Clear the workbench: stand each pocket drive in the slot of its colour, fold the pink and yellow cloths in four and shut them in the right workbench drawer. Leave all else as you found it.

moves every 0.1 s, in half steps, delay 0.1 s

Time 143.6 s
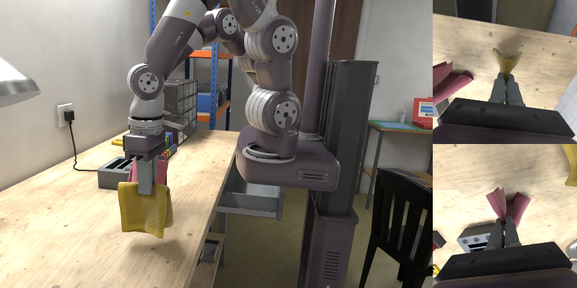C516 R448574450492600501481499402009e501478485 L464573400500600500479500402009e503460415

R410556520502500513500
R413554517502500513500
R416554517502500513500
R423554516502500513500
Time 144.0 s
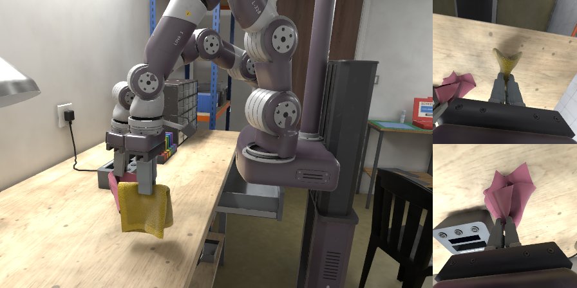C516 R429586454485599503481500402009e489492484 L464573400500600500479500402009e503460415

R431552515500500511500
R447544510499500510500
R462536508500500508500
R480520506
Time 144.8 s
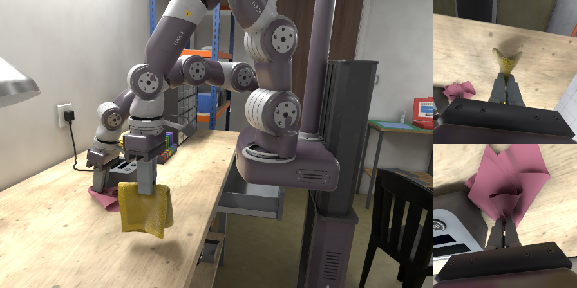C516 R414599457478597503481499402009e480510484 L464573400500600500479500402009e503460415

hold
hold
R501498501500500500515
hold
hold
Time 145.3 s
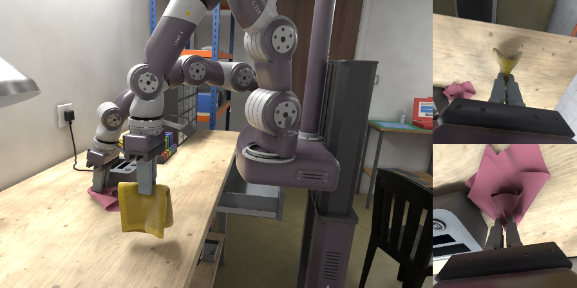C516 R414599457478597504481499402024e480511484 L464573400500600500479500402009e503460415

hold
R504490501
R508472500
R513450501
R517428502
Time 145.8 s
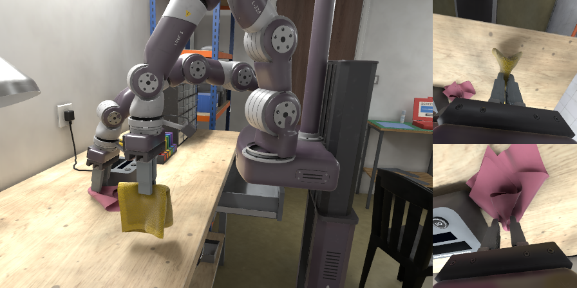C516 R414596456478597504481499402024e481508484 L464573400500600500479500402009e503460415

R523414513499502499500
R535412535497506494500
R549418556498510490500
R559432574498512490500
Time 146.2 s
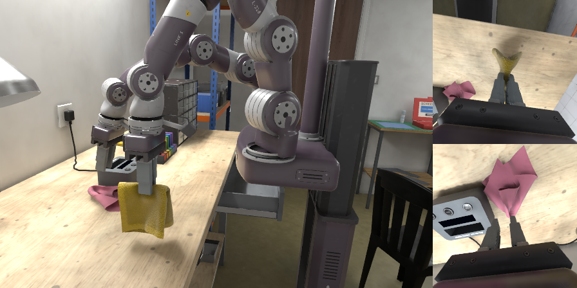C516 R419580459479598503479498402024e486493487 L464573400500600500479501402009e503460415

R570448584497512489500
R575462589497512489500 L503498503499500501500
R577472591497512489500
R578478592498512487500
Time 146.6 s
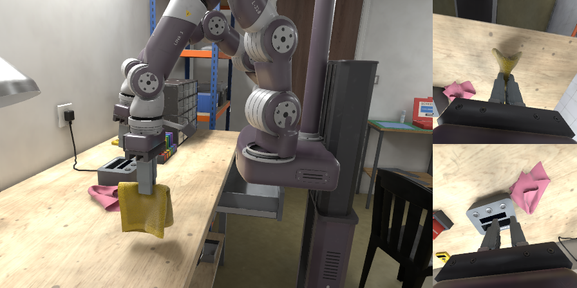C516 R432569476485599502471497404024e495476498 L464573400500600500479500402009e503460415

R578484592498512487500
R580490593498510490500
R580492593498510490500
R583496593498510490500
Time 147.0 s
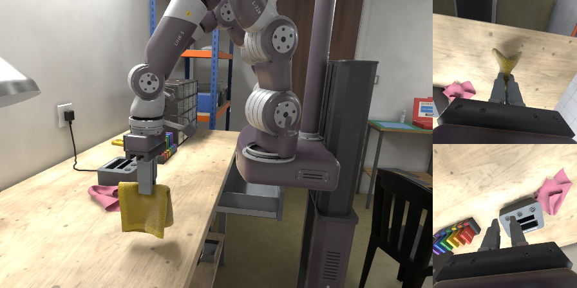C516 R448565495492600500463497407024e506466509 L464573400500600500479500402009e503460415

R581498592498510490500
R581502592498510490500
R580504590498508490500
R580506590500508492500
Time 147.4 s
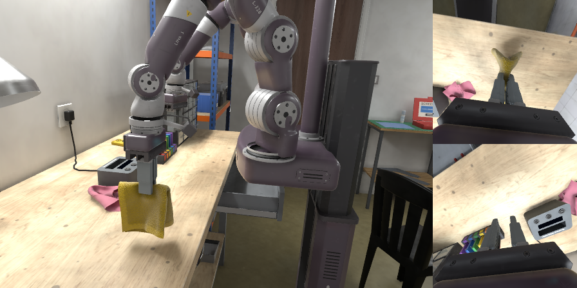C516 R465565515498600498456497410024e516460519 L464573400500600500479500402009e503460415

R583508590500508492500
R583510590500508492500 L503498500
R581510589498508493500
R581512589500506494500
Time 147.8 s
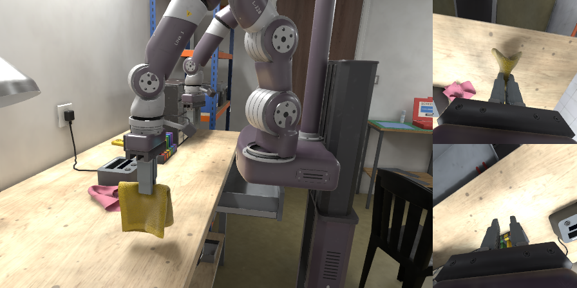C516 R481567534503600496451498413024e524457526 L464573400500600500479500402009e503460415

R581516589501506493500
R580518588501506493500
R578518586
R575520584
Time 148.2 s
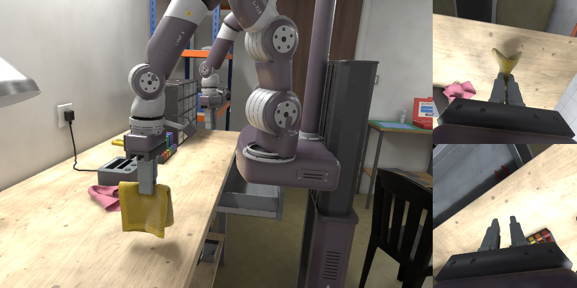C516 R498570553506600495447499415024e528458534 L464573400500600500479500402009e503460415

R566518573
R552516556501500499500
R537512537
R519506518
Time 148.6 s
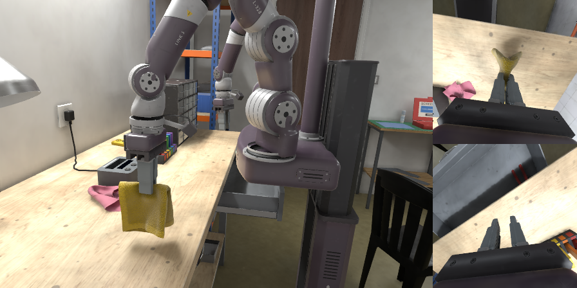C516 R511574568506600494447499415024e531459542 L464573400500600500479500402009e503460415

hold
hold
hold
hold
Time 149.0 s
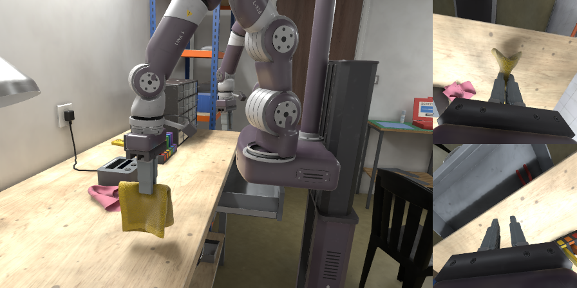C516 R513575571507600495447499415024e531460544 L464573400500600500479500402009e503460415

hold
hold
R501498499
hold
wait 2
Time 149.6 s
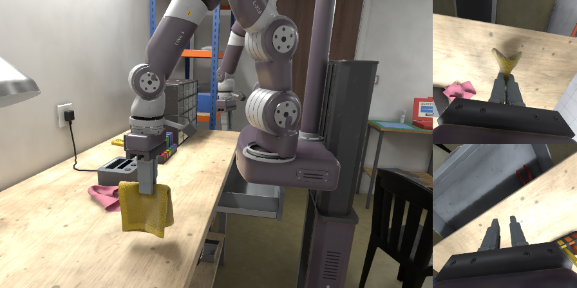C516 R513575570507600495447500415024e531460544 L464573400500600500479500402009e503460415

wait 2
B499495496
B496484489
B493472481
B490461473
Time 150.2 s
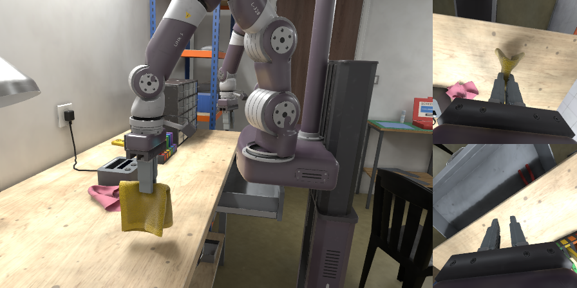C516 R516575574507600496445500416024e534460547 L464574404500600501477501403009e504460418

B487452466
B485444462
B483440459
B483438457
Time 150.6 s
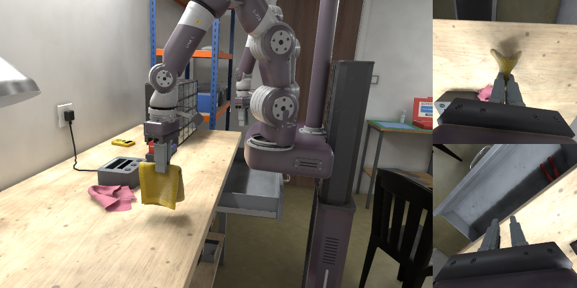C516 R538575599507600494437500423024e550460567 L468573436500600500467500406009e508460442

B483438456
B484441458
B485446462
B487454468
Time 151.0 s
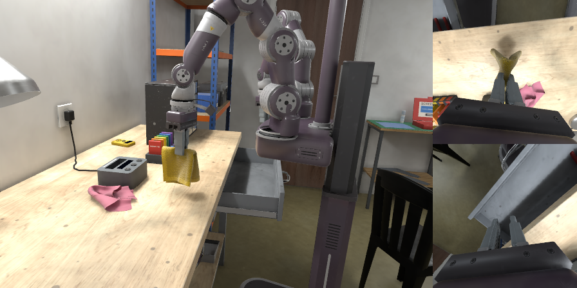C516 R566575625506600493427499431024e574460591 L476573472500600500456499410009e517460473

B490463474
B493474482
B496486490
hold
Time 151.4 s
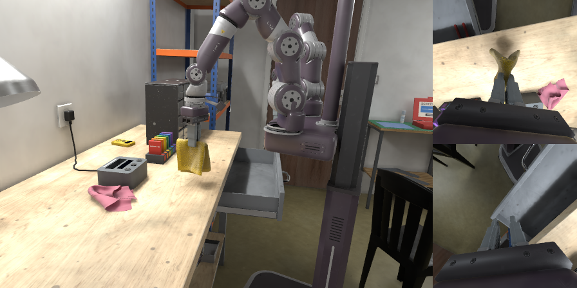C516 R584575637505600493423499437024e591460605 L483573491499600500449499414009e524460492

hold
hold
hold
hold
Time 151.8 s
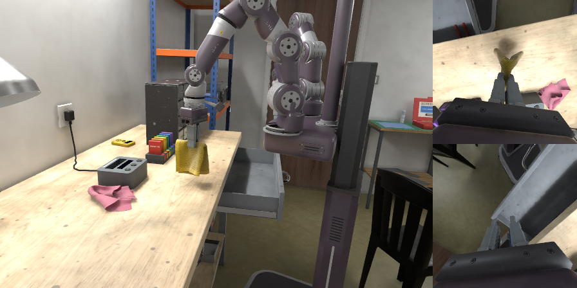C516 R583575636505600493423500437024e592460605 L483574490500600500449500414009e525460493

hold
hold
hold
hold
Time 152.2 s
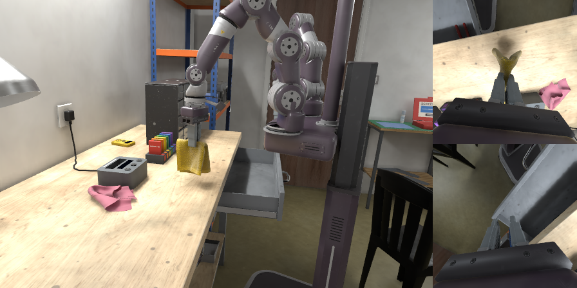C516 R584575637505600493423500437024e593460606 L483573491500600500449500414009e525460493

hold
hold
hold
hold
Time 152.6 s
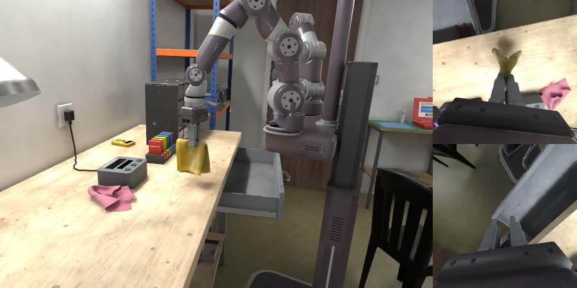C516 R584575637505600493423500437024e593460606 L483573491500600500449500414009e525460493

hold
hold
hold
hold
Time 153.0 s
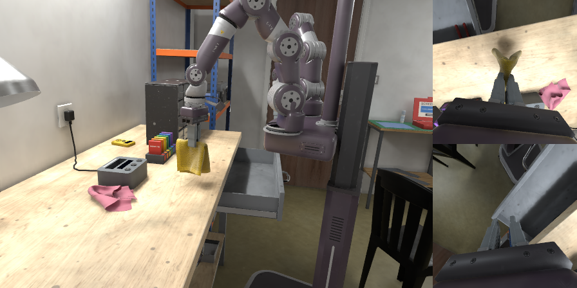C516 R584575637505600493423500437024e593460606 L483573491500600500449500414009e525460493

hold
hold
hold
B499499500
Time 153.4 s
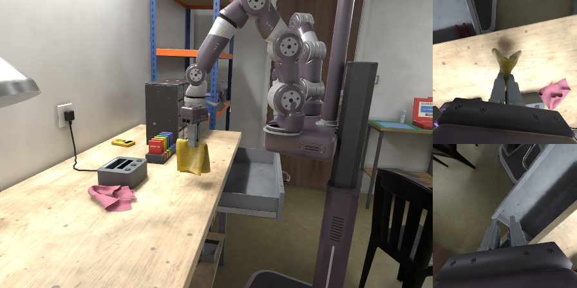C516 R584575637505600493423500437024e593460606 L483573491500600500449500414009e525460493

B492493500
B481482500
B471473500
B466469501
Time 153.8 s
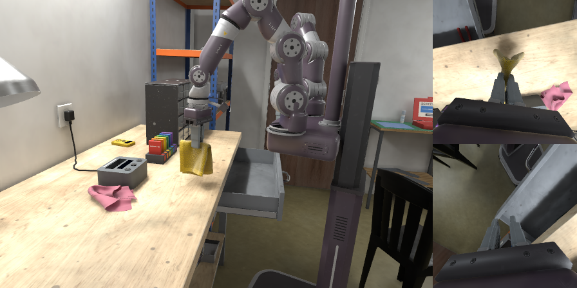C516 R589575638506600493423500437024e597460607 L488574492501600500449500414009e530460494

B468471501
B477479500
hold
hold
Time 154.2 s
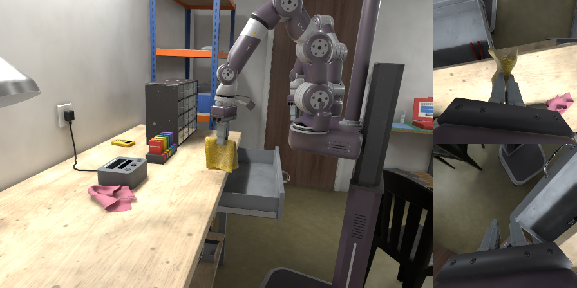C516 R608575643504600493423499437024e614460611 L508572497499600500449499414009e547460498

hold
hold
hold
hold
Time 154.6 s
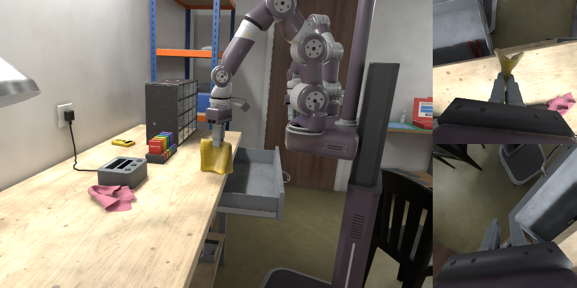C516 R604575642506600493423500437024e614460611 L504574496500600500449500414009e547460498

hold
hold
hold
hold
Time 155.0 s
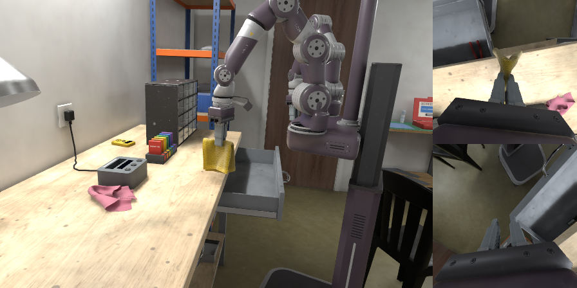C516 R606575642505600493423500437024e614460611 L505573496500600500449500414009e547460498

hold
hold
hold
hold
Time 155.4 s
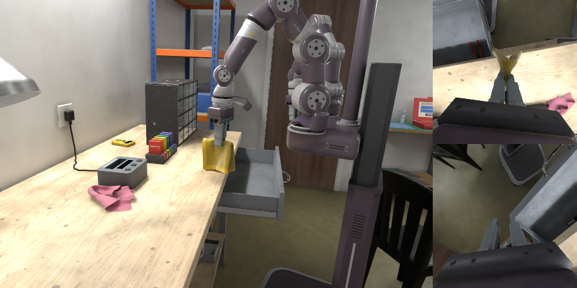C516 R606575642505600493423500437024e614460611 L505573496500600500449500414009e547460498

hold
hold
hold
hold
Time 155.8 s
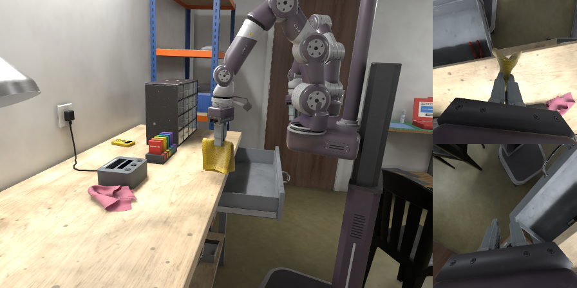C516 R606575642505600493423500437024e614460611 L505573496500600500449500414009e547460498

hold
hold
hold
hold
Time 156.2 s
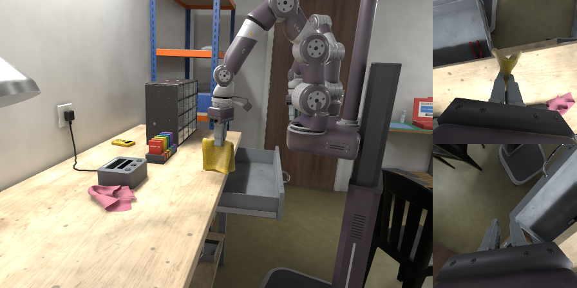C516 R606575642505600493423500437024e614460611 L505573496500600500449500414009e547460498

L516482504490500493500
L533466509478500488500
L562472525467504486500
L588488541463506484500
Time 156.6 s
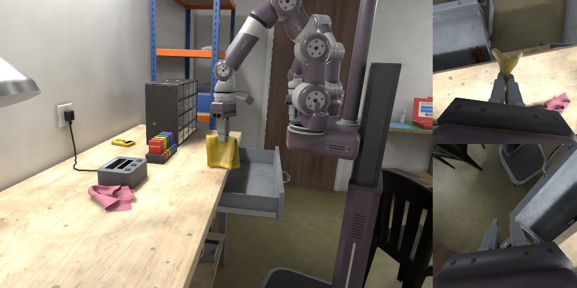C516 R605575642505600493423500437024e614460611 L509569498505599489449493414009e550458501

L594510552467508491500
L588532558476506497500
L576552562489500503500
L565566568500494508500
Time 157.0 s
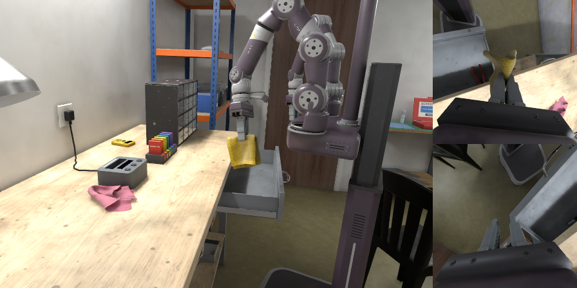C516 R606575643505600493423500437024e614460611 L528573509508594466445476420009e555458511

L549576573513480509500
L535586577523468510500
L520594576533460512500
L508598573537458513500
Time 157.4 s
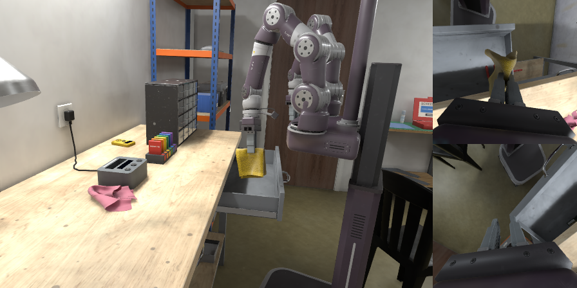C516 R606575643505600493423500437024e614460611 L538590525505597476460479411009e551466524

L498598567536464511500
L496592557530474509500
L499574543513486507500
L503556532497496506500
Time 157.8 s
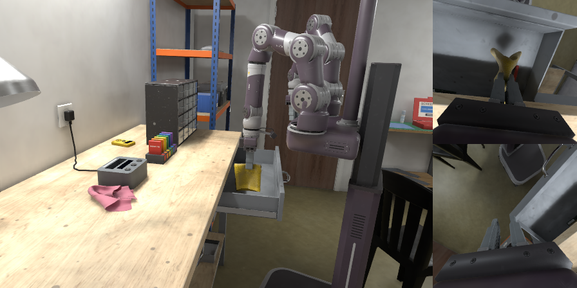C516 R606575643505600493423500437024e614460611 L538610538501600496483497402009e544482532

L507546528487500505500
L507542528485500502500
L505540532483500503500
L506540535483498503500
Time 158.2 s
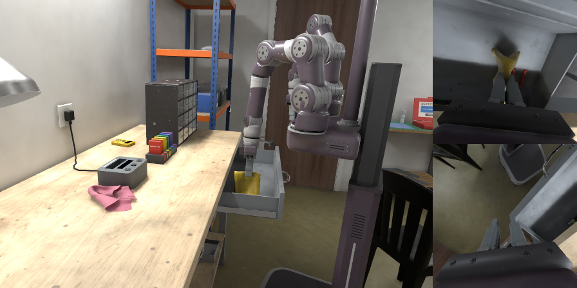C516 R606575643505600493423500437024e614460611 L539621545498599486483486402009e549494538

L508536538483498503500
L508534538483500503500
L507532539483500503500
L509530541485500502500
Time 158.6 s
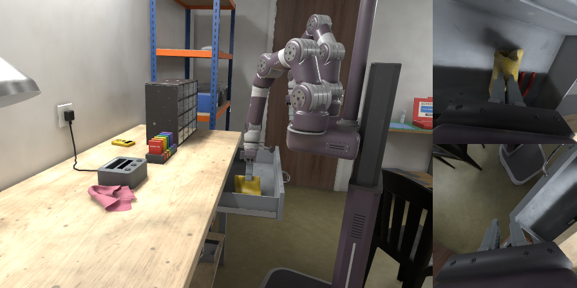C516 R606575643505600493423500437024e614460611 L540629553495596473484472405009e552506549

L507528542485500502500
L509526544483500503500
L509524544483500503500
L509522546487500502500
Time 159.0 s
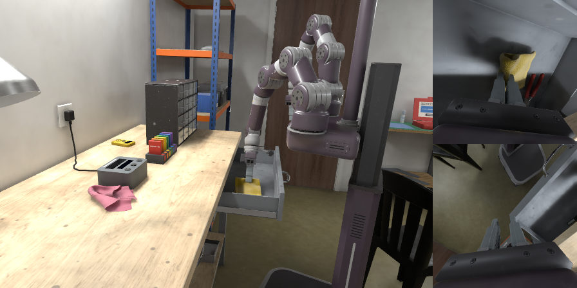C516 R606575643505600493423500437024e614460611 L542635563493592460485460410009e555517558

L509518546490500502500
L509514544493500502500
L507510534
L505506524e503514517
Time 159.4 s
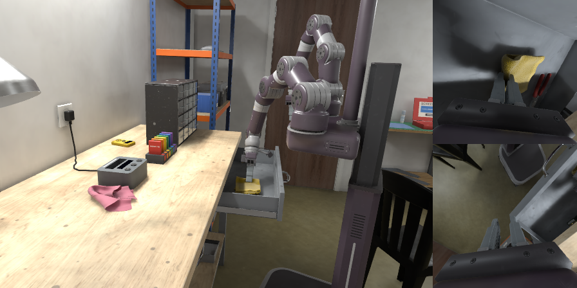C516 R606575643505600493423500437024e614460611 L543639573492588454485453413009e558527565

L503502511
hold
L500498500
hold
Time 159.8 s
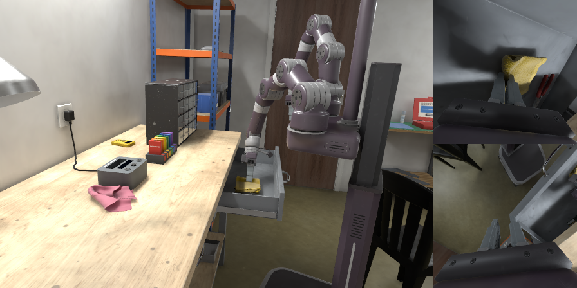C516 R606575643505600493423500437024e614460611 L544640575492588454485453413009e558529567

hold
L500498497500500500515
hold
hold
